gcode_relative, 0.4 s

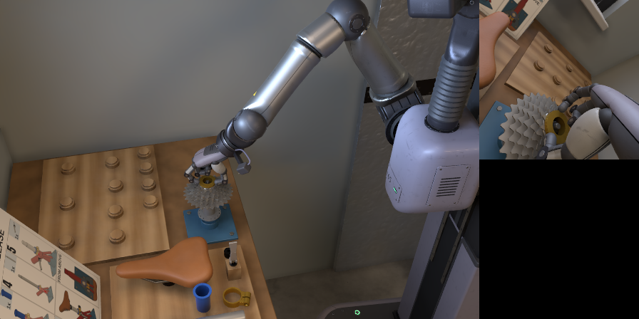R 538 -77 149, 0 -1 -100, 97 -24 0, 20, tips 13 16 90, 16 62 92, 5 37 56, -8 35 49. Base. Camera 563 872 1044, -8 -75 -65, -99 11 -1

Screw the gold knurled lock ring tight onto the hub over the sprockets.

G91 G1 X0.1 Y-1.8 Z-0.2 A0.2 B0.0 C0.6 S28.6
M100 (thumb) -2.5 -6.4 0.5
M100 (index) 0.0 8.7 0.8
M100 (middle) 0.0 0.0 1.5
M100 (ring) 0.0 -0.7 1.6
M100 (base) -0.3 -0.5 -0.1
